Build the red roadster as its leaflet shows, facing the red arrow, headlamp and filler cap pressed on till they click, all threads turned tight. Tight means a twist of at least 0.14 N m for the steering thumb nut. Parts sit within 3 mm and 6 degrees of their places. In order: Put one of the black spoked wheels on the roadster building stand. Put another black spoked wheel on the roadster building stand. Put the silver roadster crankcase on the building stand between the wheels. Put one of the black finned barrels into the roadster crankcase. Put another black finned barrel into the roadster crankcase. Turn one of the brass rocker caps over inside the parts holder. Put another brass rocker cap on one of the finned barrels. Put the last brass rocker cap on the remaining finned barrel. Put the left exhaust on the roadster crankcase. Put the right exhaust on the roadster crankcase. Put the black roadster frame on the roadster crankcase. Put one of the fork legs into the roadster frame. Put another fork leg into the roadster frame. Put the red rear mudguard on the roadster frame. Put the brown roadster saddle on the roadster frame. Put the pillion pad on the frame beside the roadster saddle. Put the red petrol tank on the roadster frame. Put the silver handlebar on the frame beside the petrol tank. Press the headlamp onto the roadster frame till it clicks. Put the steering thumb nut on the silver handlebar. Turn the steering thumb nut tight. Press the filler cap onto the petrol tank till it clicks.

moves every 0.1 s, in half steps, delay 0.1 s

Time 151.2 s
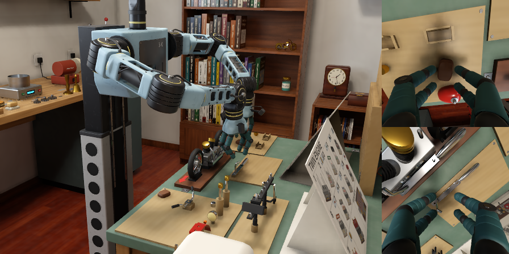C517 R546619569511599513587484546032t519476631i519524631m481524631r481476631e488554513 L563628648500600500447500415032t519524631i519476631m481475631r481525631e535539711

R482488471518416490500
R483490473518418490500
R486494476516422491500
R490508482512442492500
R495520489507466495500
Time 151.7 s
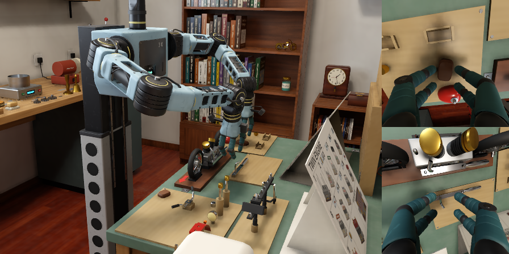C517 R542616564508596528553473580032t519476631i519524631m481524631r481476631e480554505 L563627648500600500447500415032t519524631i519476631m481475631r481525631e535539711

R498522494503484498500
hold
hold
hold
hold
R501520502498502501500e489498491
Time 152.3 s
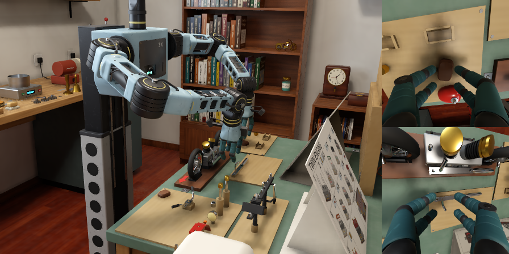C517 R541618563505595532539469587032t519476631i519524631m481524631r481476631e478555504 L563628648500600500447500415032t519524631i519476631m481475631r481525631e535539711

R499538503497502499500
R499554503
R499560503
R501562502
R501558502
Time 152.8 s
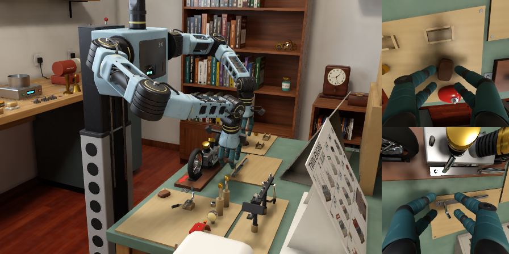C517 R540626563506595531540470587032t519476631i519524631m481524631r481476631e478557505 L563628648500600500447500415032t519524631i519476631m481475631r481525631e535539711

R501550502
R503540501
R501526502
hold
R503508501
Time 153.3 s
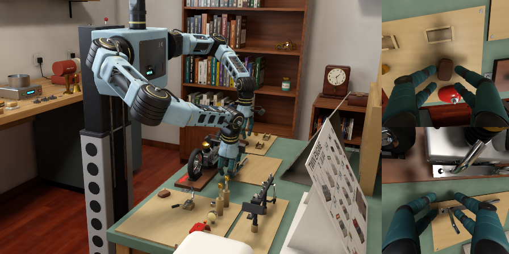C517 R540634563506595531540470587032t519476631i519524631m481524631r481476631e478561506 L563628648500600500447500415032t519524631i519476631m481475631r481525631e535539711

hold
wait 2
R504506502t500511500i500489500m500489500r500511500
R506508501
R504508502500502500500t500508500i500492500m500492500r500508500
R504506502t500499499i500499499m500497498r500502499
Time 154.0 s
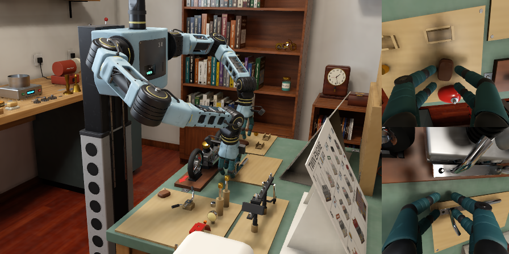C517 R540634563506595531540470587015t519485631i519516631m481520632r481482631e478561507 L563628648500600500447500415032t519524631i519476631m481475631r481525631e535539711

Rt500501498i500495497m500490496r500508497
Rt500505496i500490494m500484493r500513494
Ri500490495
Rt500503498i500494497
Rt500501500r500513495
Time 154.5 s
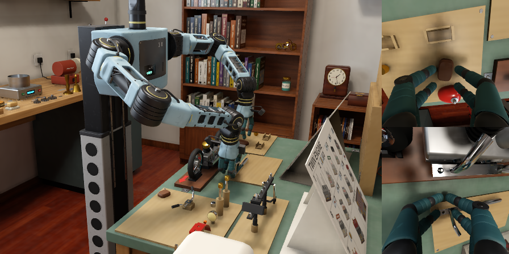C517 R540635563507595530541470586001t519490627i519507626m481519631r481482630e478561507 L563628648500600500447500415032t519524631i519476631m481475631r481525631e535539711

R503502501
R503486501
R501466502
R499446503
R498432504500498500500
R490414507e483456468
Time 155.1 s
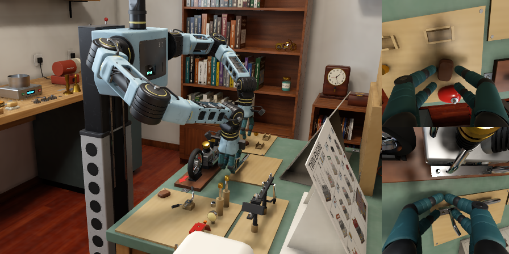C517 R540630563507595530541470586000t519490628i519506626m481519631r481482630e478560506 L563628648500600500447500415032t519524631i519476631m481475631r481525631e535539711

R482396510
R475380513
R469372514
R461368517502500503500
R449372521
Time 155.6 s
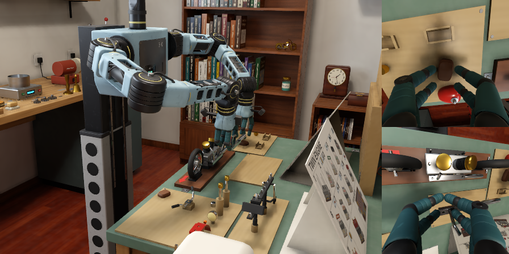C517 R536610565507595530540470586000t519490628i519506626m481519631r481482630e476551501 L563628648500600500447500415032t519524631i519476631m481475631r481525631e535539711

R432386528
R415406535501498502500e453460464
R399446540e451470468
R391488543
R402540538502498503500
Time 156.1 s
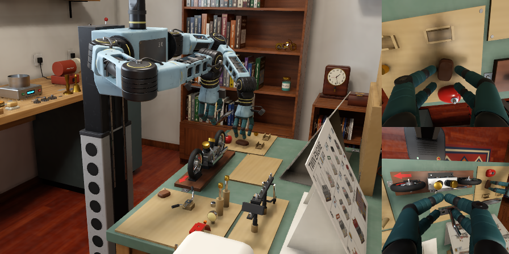C517 R520588570507595531540469586000t519490628i519506626m481519631r481482630e472542496 L563628648500600500447500415032t519524631i519476631m481475631r481525631e535539711

R419580531
R447612522
R469624514
R484618509
R493604505
